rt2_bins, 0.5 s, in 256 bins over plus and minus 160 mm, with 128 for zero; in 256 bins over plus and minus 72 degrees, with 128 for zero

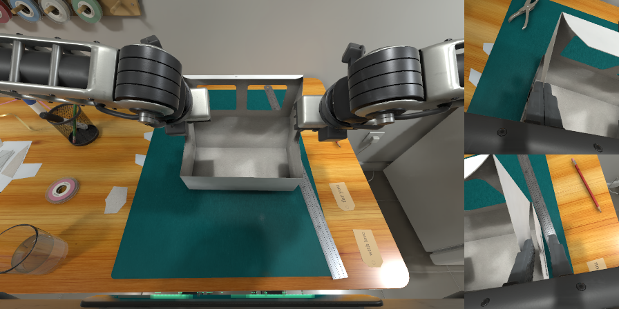R 408 -165 906, 52 -1 -85, 0 -100 1, 21. L 420 97 917, 58 4 -81, 8 -100 1, 0. Base. Head 0 54. Camera 113 0 1215, 58 0 -81, 0 -100 0

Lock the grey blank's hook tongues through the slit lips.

0 104 134 123 114 143 179 206 128 128 128 128 128 128 255 128 128 128 128 128
